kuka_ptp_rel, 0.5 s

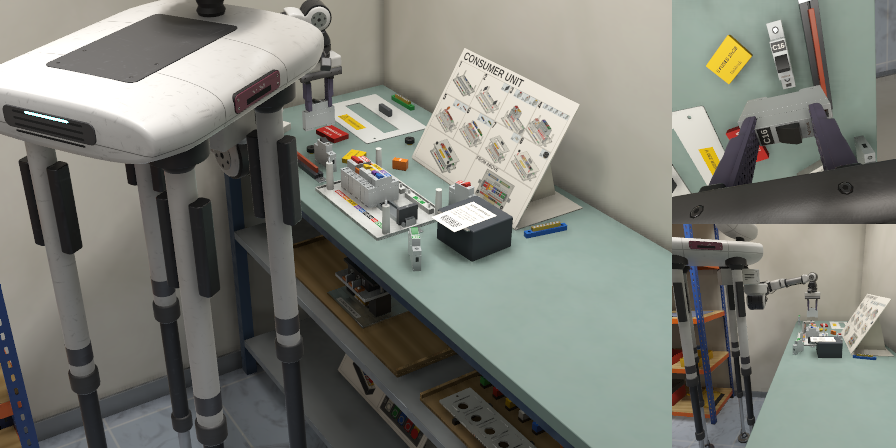R joints -67 100 77 110 76 99 77, 684 86 155, 1 0 -100, -85 53 0, 44. Torso joints 613. Base. Camera -1208 -1036 1077, 75 43 -50, 48 -87 -3

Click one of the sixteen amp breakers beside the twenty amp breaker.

PTP_REL {A1 7.41, A2 5.37, A3 -5.51, A4 11.42, A5 -9.07, A6 -1.78, A7 -21.13}
GRIP(35.1)
